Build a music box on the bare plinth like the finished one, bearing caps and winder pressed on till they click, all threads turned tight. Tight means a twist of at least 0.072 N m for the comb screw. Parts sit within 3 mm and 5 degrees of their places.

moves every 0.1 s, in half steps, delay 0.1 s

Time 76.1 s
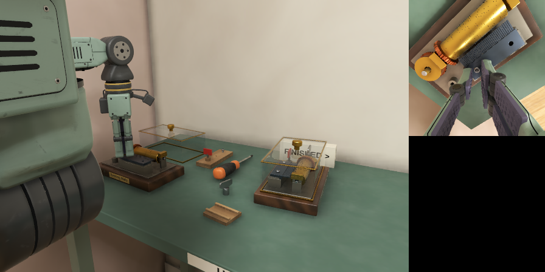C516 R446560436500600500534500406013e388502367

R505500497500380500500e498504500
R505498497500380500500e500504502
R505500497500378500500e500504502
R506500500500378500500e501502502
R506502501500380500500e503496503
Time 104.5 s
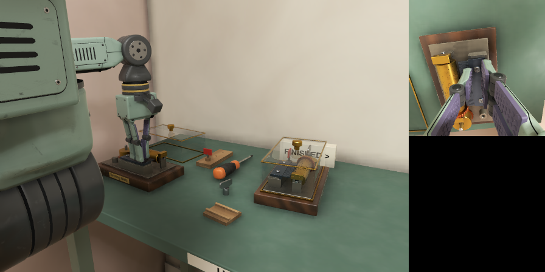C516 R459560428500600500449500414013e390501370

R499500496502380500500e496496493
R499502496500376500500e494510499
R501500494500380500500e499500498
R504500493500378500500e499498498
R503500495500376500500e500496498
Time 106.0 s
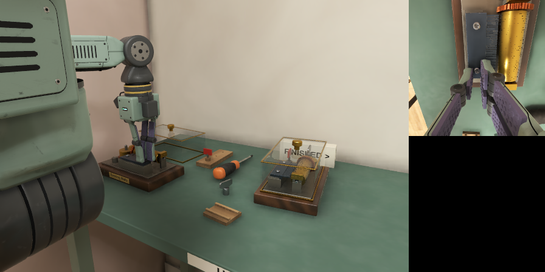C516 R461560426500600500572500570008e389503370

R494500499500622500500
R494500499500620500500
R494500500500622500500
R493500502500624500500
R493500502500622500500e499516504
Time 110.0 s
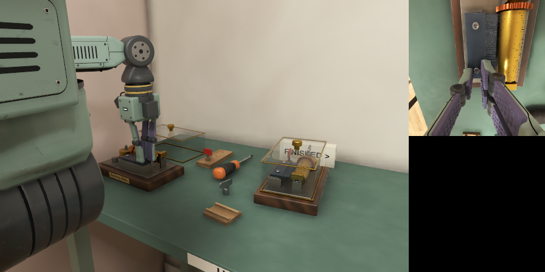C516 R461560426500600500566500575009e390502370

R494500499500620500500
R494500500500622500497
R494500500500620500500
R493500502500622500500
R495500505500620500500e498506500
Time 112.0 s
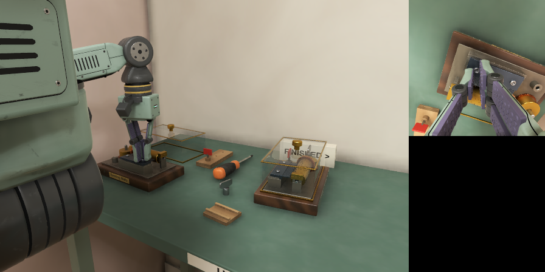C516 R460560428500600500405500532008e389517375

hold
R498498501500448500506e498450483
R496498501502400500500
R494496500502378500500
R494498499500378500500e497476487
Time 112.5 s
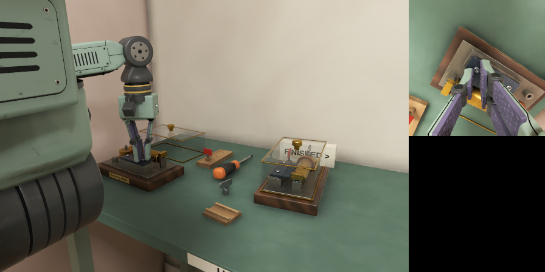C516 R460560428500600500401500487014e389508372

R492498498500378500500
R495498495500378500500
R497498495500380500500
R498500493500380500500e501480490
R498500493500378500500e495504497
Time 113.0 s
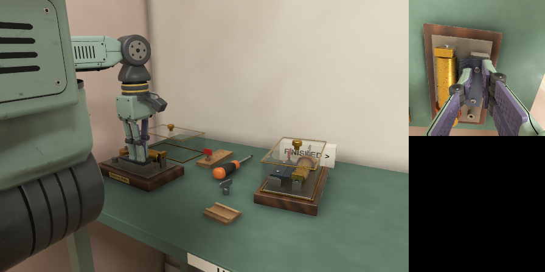C516 R459560428500600500458500409014e390501370

R500500494500376500500e495506497
R501500494500378500500e499500498
R503500495502378500500e499498498
R505500495502380500500e498502500
R505500495500380500500e501502502
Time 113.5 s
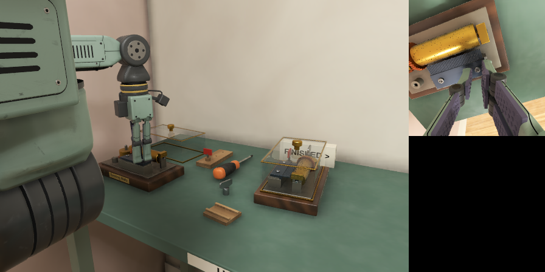C516 R459560426500600500573500432014e389501369

R505500497500380500500e501502502
R506500500500380500500e503502505
R506502501500376500500e505494503
R506502501500376500500e501504504
R505502503500380500500
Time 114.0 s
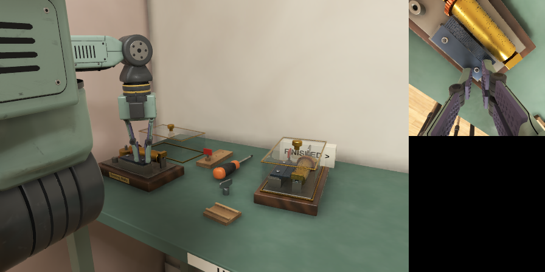C516 R460560426500600500594500535014e390501370

R505504503500394500494e500510506
R500502500500478500500e495534511
R499502498500566500500
R495500497500612500500
R494500499500624500497
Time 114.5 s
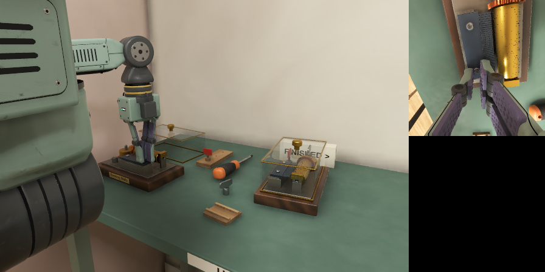C516 R461560426500600500578500562008e389506371

R494500499500624500500
R494500500500622500500
R493500502500620500500e498512501
R493500502498622500500e498504500
R495500505500624500500
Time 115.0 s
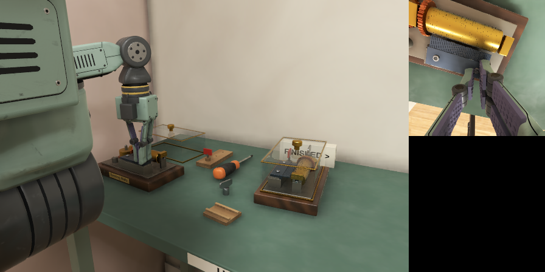C516 R459561426500600500585500447008e387513372

R497500505500624500500e500494498
R497500505500622500500
R498500508500620500500e503506505
R500500506500620500500e504490501
R502500507500622500500
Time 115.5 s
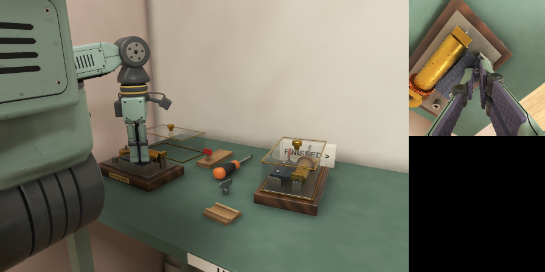C516 R458561427500600500500500400008e388514373

R502500507500620500500
R505500505500622500500e503496503
R505500505502622500500e504486501
R505500503502622500500
R506500501500622500500e503498503
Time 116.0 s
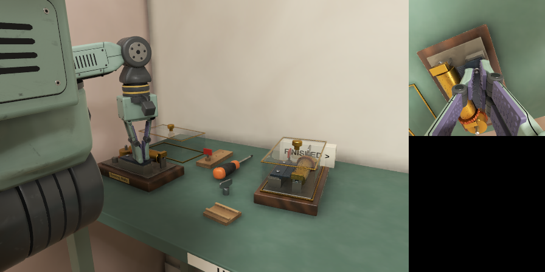C516 R459561428500600500410500457008e389513374

R506500501500606500506e502488499
R502498500500524500500
R496498499500434500500
R494498499500386500500
R494496499500376500500
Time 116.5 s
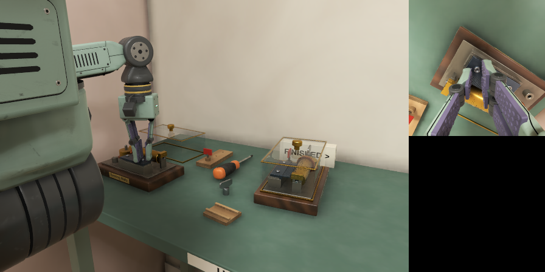C516 R460560429500600500400500498014e389511374

R494496499500380500500
R495498497500378500500
R495500495500376500500
R498500493500378500500e497486489
R500500494502378500500
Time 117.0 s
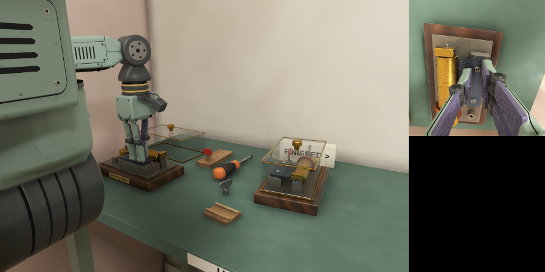C516 R458560428500600500469500405014e389501369

R500500494502378500500e497502497
R501498494500378500500
R503500495500378498500e496512501
R503500495500378500500e500504502
R505502495500380500500e500504502
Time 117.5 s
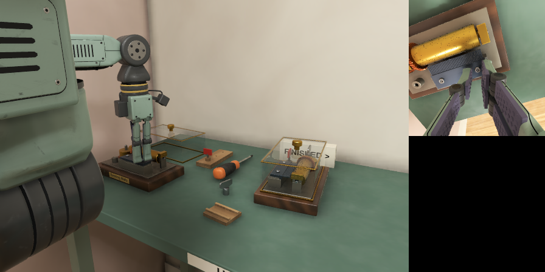C516 R459560426500600500564500424014e389501369

R505500497500378500500e505496503
R507500498500378500500e501504504
R506500501500376500500e503502505
R506502501500380500500e505496503
R505504503500376500500e503502505
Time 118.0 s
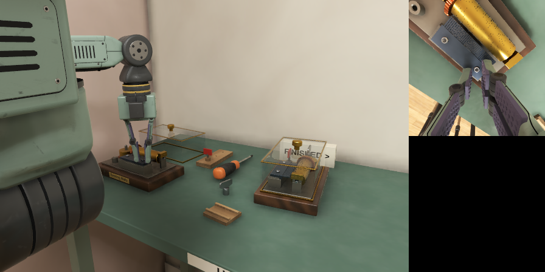C516 R460560426500600500594500534014e390501370

R505504503500392500486
R502502500500476500500
R497500497500568500500
R495500497500612500500
R494500499500622500500e490544508
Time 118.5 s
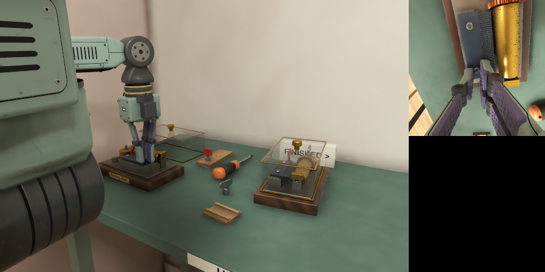C516 R461561426500600500585500553008e389504371

R494500500500622500500
R494500500500622500500
R493500502500620500500
R495500505500620500500
R495500505500622500500e500500500
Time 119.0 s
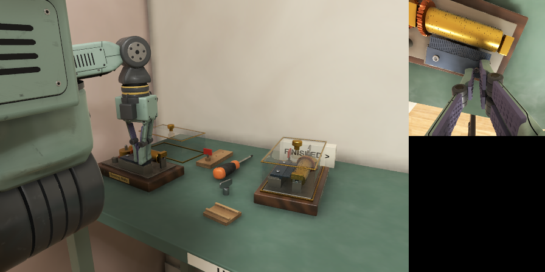C516 R459561426500600500590500456007e388513372

R497500505500622500500
R498500508500624500500e500498500
R498500508500620500500e502494500
R500500506500620500500e505500505
R502500507500622500500e503504505
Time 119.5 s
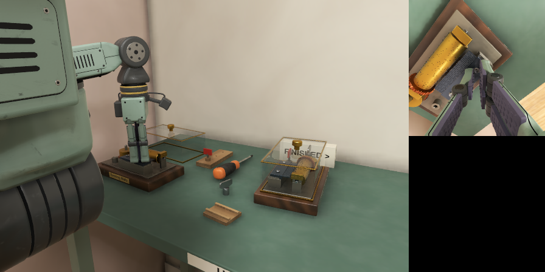C516 R458561427500600500488500401007e388514373

R502500507500622500500e503496503
R505500505500622500500
R505500503500620500500e504508507
R505500503500624500500e504490501
R506500501500622500500
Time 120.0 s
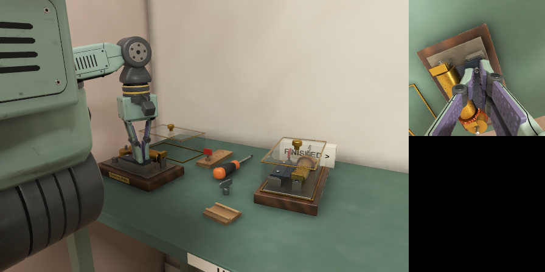C516 R459561428500600500406500467007e389514374

R506500500500614500500
R504500499500570500500
R502500500500530500500
hold
hold
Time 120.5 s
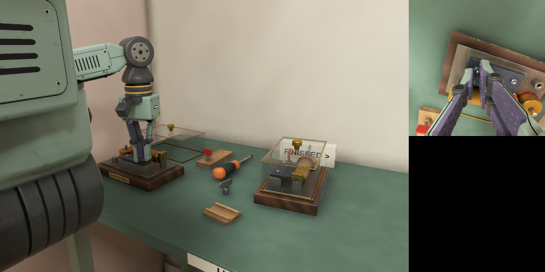C516 R460561428500600500405500532008e389516375

R500500500500500500510
hold
hold
hold
R500498500500498498532
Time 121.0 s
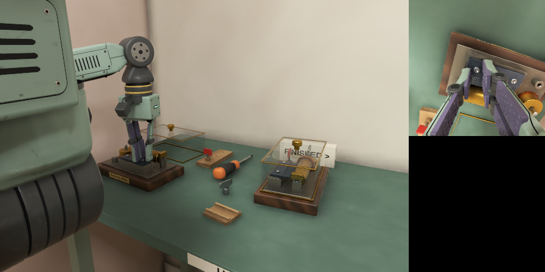C516 R460561429500600500405500533018e389516375

R500488500500500498500
R506476501504502499500
R532466504514506495500
R560466507525508492500
R582474511530512489500
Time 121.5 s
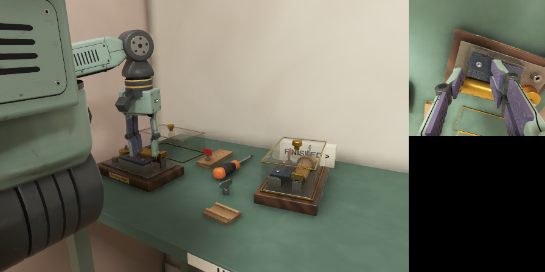C516 R463556429502600505406500534045e390514375

R600480511532514488500
R609490511532514488500
R609498511528514488500
R609510511524516487500
R608520513522516487500
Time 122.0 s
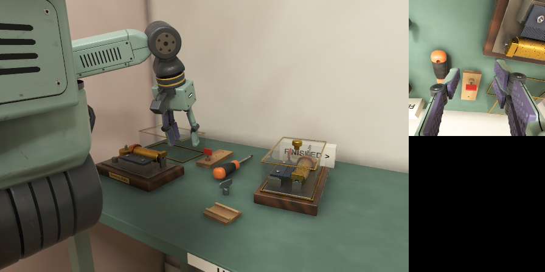C516 R489552432513594530411498545050e398513383

R596538510518514488500
R579550508513514489500
R548550504508512492500
R520538503503508495500
R504522501
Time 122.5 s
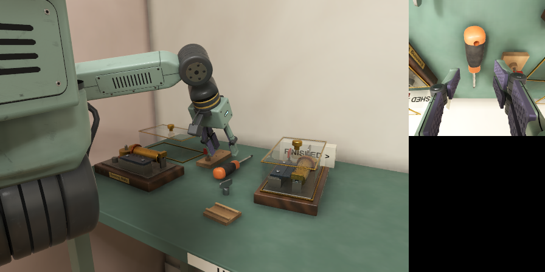C516 R511561434526587541417499556050e407519391

R500508500500500498500
hold
hold
hold
hold
R500516500
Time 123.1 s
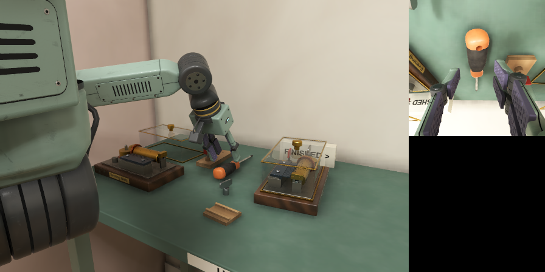C516 R512564434528587541418500557050e406521391

R500534502
R500542502500502500500
R500538500
R500524498
hold
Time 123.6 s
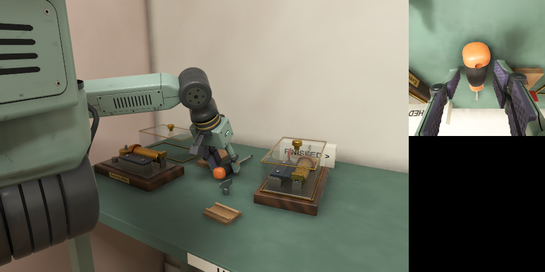C516 R512573435529587541418500557050e406526391

hold
R500500500500500500460
R500500500500500500460
R500500500500500500460
R500500500500500500460
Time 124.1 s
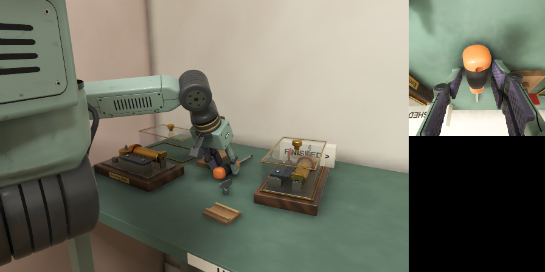C516 R512573435529587541418500557040e406526391

R500500500500500500464
hold
hold
hold
R500496500
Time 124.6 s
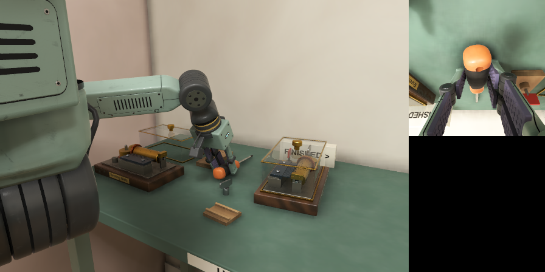C516 R512573435529587541418500557032e406526391

R500482500
R500468500
R500476500
R500490500
hold
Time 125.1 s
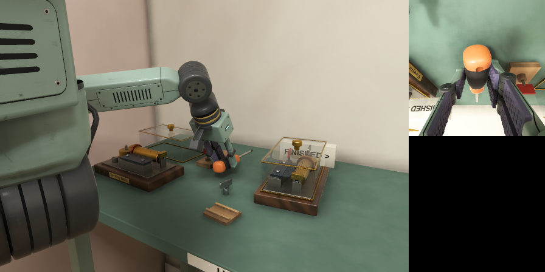C516 R512568434529587541418500557032e406523391

hold
R500490500499492496500
R498480500499482489500
R496464499494468482500
R492452500490454473500
R486446498490446466500
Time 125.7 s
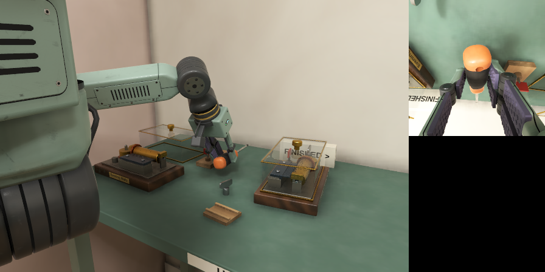C516 R511564434529585543412507546032e405523391

R482444497489444464500
R476442496487444464500
R472444495485444461500e479512484
R468448494485444461500
R465450493486444459500
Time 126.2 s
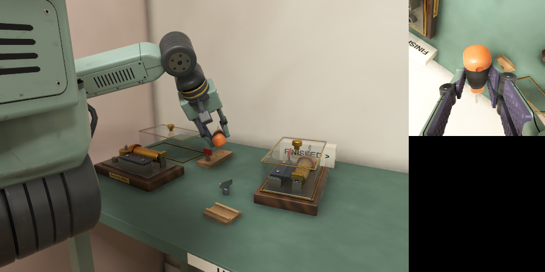C516 R506549433533581549409541495032e400523387

R463452493486444457500
R460454494484446457500
R456456493484448457500
R456458493484448457500
R455460491483448454500
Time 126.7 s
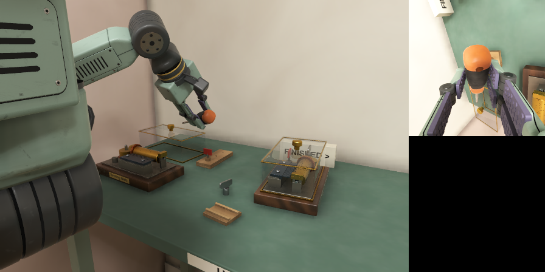C516 R495536432537574556445566449032e392527380

R455462491483450454500
R452464492483452454500
R451466492483452454500
R449466491481452452500
R449468491482454450500
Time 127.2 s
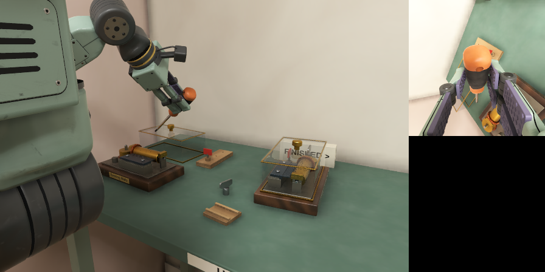C516 R481525429540567563511565425032e383534370

R447470491480454449500
R445472488480456449500e483536469
R445474488480458449500
R445478490478458447500
R447486491480460449500
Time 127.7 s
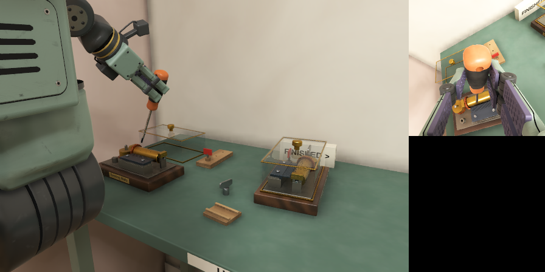C516 R468518426543560568561536430032e379542362

R451494492483466454500
R466504495488476468500
R484514498492486482500
R498512500
hold
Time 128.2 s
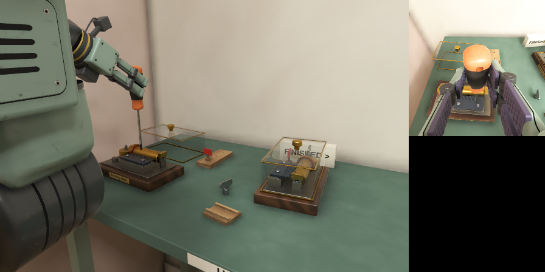C516 R458518424544554572585501447032e377553354

hold
R500508500
R500518500
R500520500
R500518500
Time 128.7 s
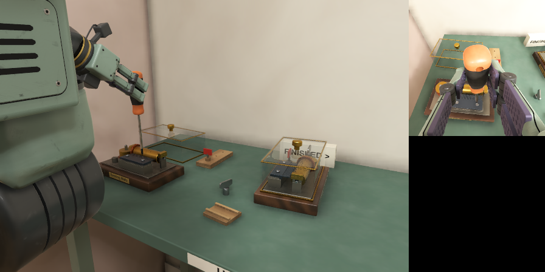C516 R458520424544554572585501447032e377554354

R500516500
R500512500498500500500
R500510500
R500508500500502500500
R500504500500514500500
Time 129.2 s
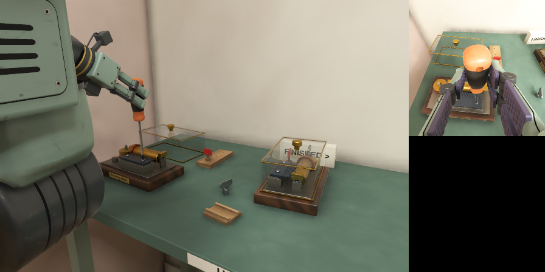C516 R458524424545554571585500447032e377558352

R500504502500530502500
R497504503498538501500
R497504503500538500500
R497504503500538500500
R499504504500540500500
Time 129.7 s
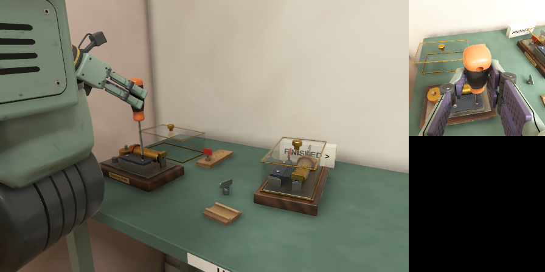C516 R457524425564554555565500424032e380563353

R499504506500540502500
R499504504500540502500
R499504504500538500500
R501504504500536500500
R501504502500524500500
